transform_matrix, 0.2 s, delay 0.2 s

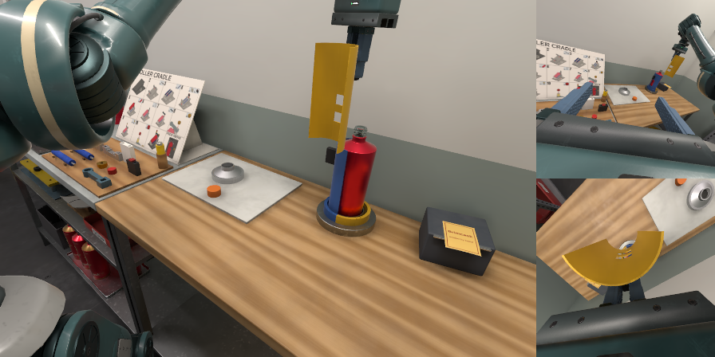R 140 -665 376, -1 3 -100, 96 29 0, 12. L 425 113 326, 18 -98 -7, -98 -18 9, 110. Base. Camera -398 -381 461, 86 -20 -48, -21 -98 2
right matrix: -0.293 0.956 -0.007 0.140 0.956 0.293 0.033 -0.665 0.033 0.003 -0.999 0.376; gripper: 0.012
left matrix: 0.098 -0.980 0.176 0.425 -0.053 -0.181 -0.982 0.113 0.994 0.087 -0.070 0.326; gripper: 0.110
base: 0.000 0.000 0.000

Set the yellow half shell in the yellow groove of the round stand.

right matrix: 0.011 1.000 0.006 0.065 0.999 -0.011 0.034 -0.717 0.034 0.005 -0.999 0.359; gripper: 0.000
left matrix: 0.098 -0.979 0.176 0.426 -0.053 -0.182 -0.982 0.113 0.994 0.087 -0.070 0.326
